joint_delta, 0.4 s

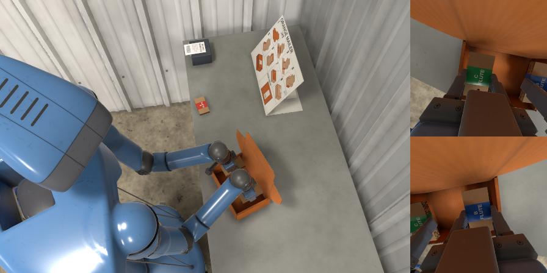R joints -13 9 102 -3 -100 15, 519 -125 899, 21 0 -98, -4 -100 0, 54. L joints -27 12 97 -7 -95 24, 521 19 900, 28 0 -96, -4 -100 -1, 54. Torso joints 725. Base. Camera 182 -539 2404, 18 44 -88, 87 -49 -6

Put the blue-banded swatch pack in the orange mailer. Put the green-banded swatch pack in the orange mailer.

R500500500500499500498 L497507490503502501497 B500500500
